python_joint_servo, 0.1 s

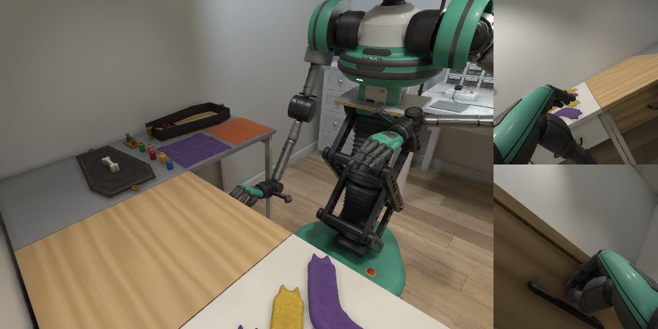R joints 20 4 -17 24 19 63 -4, 539 -213 690, 90 -1 -43, 43 0 90, 0, tips 13 40 123, 22 48 124, 4 49 124, -13 51 122, -28 53 110. L joints 2 63 -66 143 127 64 -79, 313 104 897, 53 -22 -82, -84 1 -55, 96, tips 15 12 123, 21 -104 125, 4 -106 125, -12 -107 122, -28 -104 102. Torso joints 305. Base. Camera 1038 396 1330, -59 -63 -50, -71 70 -5
right.servo_j([0.343, 0.071, -0.290, 0.414, 0.327, 1.101, -0.065])
right.gripper.move(0.000)
right.move_thumb(0.013, 0.040, 0.123)
right.move_index(0.022, 0.048, 0.124)
right.move_middle(0.004, 0.049, 0.124)
right.move_ring(-0.013, 0.051, 0.122)
right.move_little(-0.028, 0.053, 0.110)
left.servo_j([0.032, 1.103, -1.148, 2.492, 2.214, 1.115, -1.384])
left.gripper.move(0.096)
left.move_thumb(0.015, 0.012, 0.123)
left.move_index(0.021, -0.104, 0.125)
left.move_middle(0.004, -0.106, 0.125)
left.move_ring(-0.012, -0.107, 0.122)
left.move_little(-0.028, -0.104, 0.102)
torso.move(0.305)
base.move(0.000, 0.000, 0.000)

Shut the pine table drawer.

right.servo_j([0.406, 0.056, -0.295, 0.311, 0.323, 1.136, -0.049])
right.move_thumb(0.014, 0.041, 0.122)
right.move_index(0.023, 0.051, 0.126)
right.move_middle(0.004, 0.050, 0.125)
left.servo_j([0.034, 1.101, -1.147, 2.490, 2.218, 1.114, -1.386])
left.move_index(0.021, -0.106, 0.124)
left.move_middle(0.004, -0.106, 0.126)
